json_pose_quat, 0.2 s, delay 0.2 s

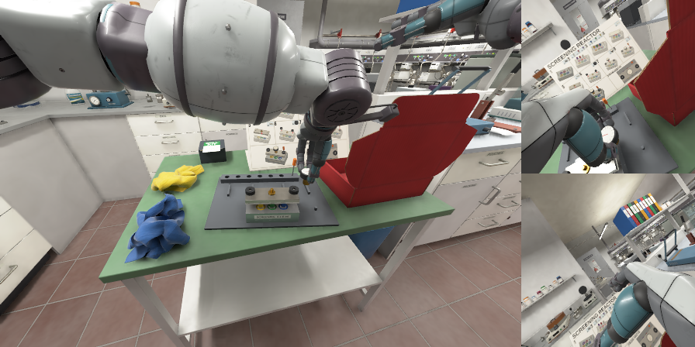R 649 -363 453, 78 57 -26, 62 -75 24, 119, tips 21 -14 152, 30 130 154, 6 130 155. L 645 -227 148, 0 0 -100, -99 13 0, 32, tips 21 -32 153, 34 -84 154, 9 -84 154. Camera 264 -17 405, 83 -16 -54, -19 -98 0
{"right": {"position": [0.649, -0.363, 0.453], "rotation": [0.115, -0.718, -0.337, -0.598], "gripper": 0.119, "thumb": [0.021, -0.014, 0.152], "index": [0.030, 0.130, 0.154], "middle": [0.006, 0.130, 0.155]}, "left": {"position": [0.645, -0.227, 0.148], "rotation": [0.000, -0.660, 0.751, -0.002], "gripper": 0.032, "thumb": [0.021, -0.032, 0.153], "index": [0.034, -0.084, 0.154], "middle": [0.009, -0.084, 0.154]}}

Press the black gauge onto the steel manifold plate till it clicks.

{"right": {"position": [0.650, -0.363, 0.452], "rotation": [0.116, -0.718, -0.338, -0.597]}, "left": {"position": [0.647, -0.195, 0.156], "rotation": [-0.001, -0.763, 0.647, 0.000], "gripper": 0.017, "thumb": [0.025, -0.068, 0.140], "index": [0.032, -0.066, 0.149], "middle": [0.008, -0.067, 0.148]}}
